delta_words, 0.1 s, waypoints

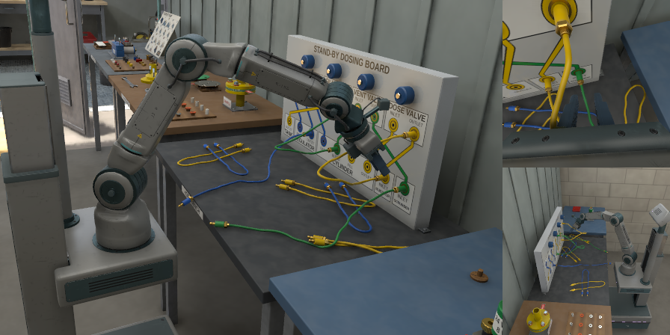R 343 438 1124, 61 78 16, 25 0 -97, 25. Base. Camera 604, 2 37 93, 100 -4 0

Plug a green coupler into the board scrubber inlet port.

R left 52 up 57 near 28 tipnear 2 cw 7 tipleft 2 B501500500
